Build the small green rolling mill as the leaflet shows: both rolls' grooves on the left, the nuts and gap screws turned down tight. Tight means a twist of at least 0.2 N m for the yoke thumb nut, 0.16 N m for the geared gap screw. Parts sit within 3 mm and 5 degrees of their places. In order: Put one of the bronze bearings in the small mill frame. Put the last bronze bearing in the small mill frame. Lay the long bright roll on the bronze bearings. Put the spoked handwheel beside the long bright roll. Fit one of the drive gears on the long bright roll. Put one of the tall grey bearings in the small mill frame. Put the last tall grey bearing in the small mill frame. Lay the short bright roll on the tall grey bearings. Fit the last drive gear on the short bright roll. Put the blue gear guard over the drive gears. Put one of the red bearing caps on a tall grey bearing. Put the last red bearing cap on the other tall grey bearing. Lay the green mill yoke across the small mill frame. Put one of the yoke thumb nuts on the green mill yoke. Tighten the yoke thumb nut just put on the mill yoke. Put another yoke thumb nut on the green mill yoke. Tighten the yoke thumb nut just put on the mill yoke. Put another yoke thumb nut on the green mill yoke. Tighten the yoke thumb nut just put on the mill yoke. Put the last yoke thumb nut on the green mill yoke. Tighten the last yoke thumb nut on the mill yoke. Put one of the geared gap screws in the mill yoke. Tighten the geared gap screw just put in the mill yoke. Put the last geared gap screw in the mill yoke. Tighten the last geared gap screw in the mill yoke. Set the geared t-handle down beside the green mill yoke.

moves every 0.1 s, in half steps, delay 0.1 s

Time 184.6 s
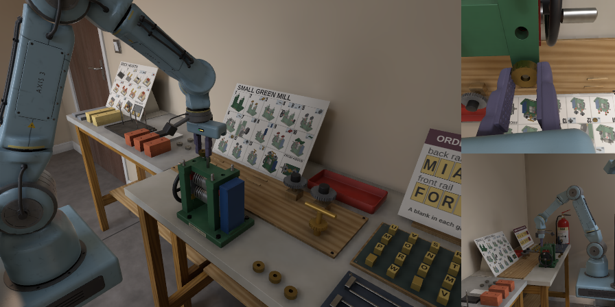C526 R479591436499600501429499570023e423493398

R509500505498604501500
R511500504498606501500
R511500501500608503500
R510500500500608503500
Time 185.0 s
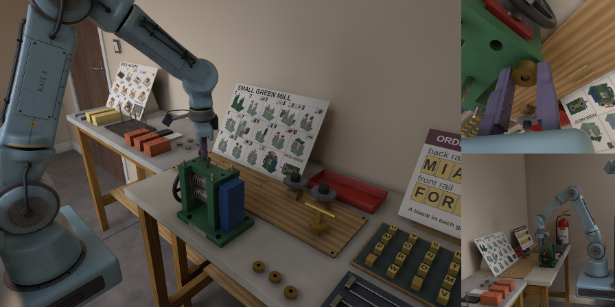C526 R481591437499600501502500600023e423494402

R510500497498608501500
R509500495498606501500
R508500494498606501500
R508500494498608501500
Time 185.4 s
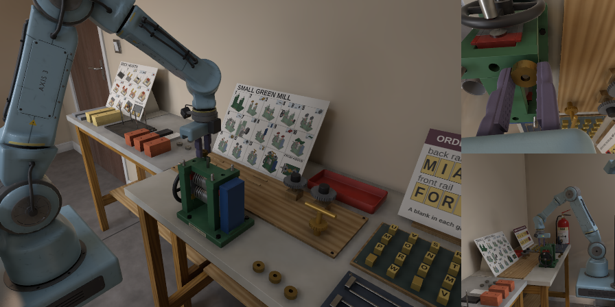C526 R483591436499600500575500567023e422495406

R505500493498608501500
R504500492498608501500
R501500492500608503500
R499500493500606503500
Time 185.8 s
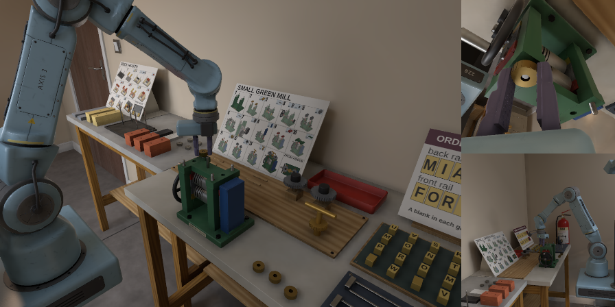C526 R483591434499600500600501490023e420495409

R497500493498606501500
R495502494498608501500
R493502495500608503500
R495502497498606501500
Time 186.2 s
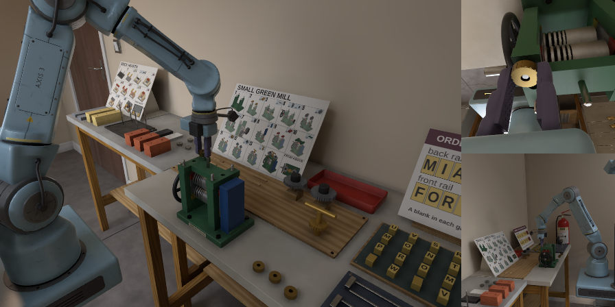C526 R482591432499600500561501420023e417496413

R495500497498586501510
R501498494500546500509
R506496495500490500500
R508498501502436499500
